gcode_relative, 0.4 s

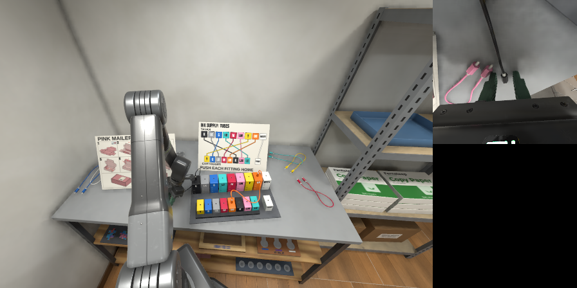R 443 -165 15, 1 46 -89, -100 2 0, 28. Base. Head -38 39. Camera -100 -54 792, 62 -48 -62, -61 -79 0

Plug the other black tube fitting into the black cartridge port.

G91 G1 X-0.5 Y0.3 Z-1.0 A-0.2 B0.2 C0.0 S0.0
